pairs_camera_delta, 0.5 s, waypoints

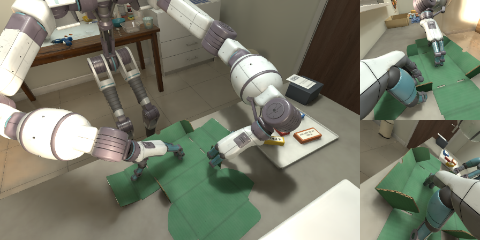R -85 175 740, 8 74 66, 86 -39 34, 119, tips 21 -33 140, 29 147 141, 5 150 140. L 138 122 707, -20 45 87, 80 -44 41, 30, tips 22 -33 153, 30 -83 155, 6 -83 155. Base. Camera 1420, -5 -72 -69

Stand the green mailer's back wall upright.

R: position x=+0 y=+4 z=+5 rotation rx=+0.1 ry=-0.3 rz=+0.3 thumb thumb_x=+1 thumb_y=+3 thumb_z=+1 index index_x=+0 index_y=-3 index_z=+1 middle middle_x=+0 middle_y=-3 middle_z=+1 | L: position x=+1 y=+6 z=+4 rotation rx=+0.0 ry=+0.1 rz=+0.0 grip=-5 thumb thumb_x=+0 thumb_y=-4 thumb_z=+0 index index_x=+0 index_y=+5 index_z=+0 middle middle_x=+0 middle_y=+4 middle_z=+0 | base forward=+1 left=+1 turn_left=+0.0
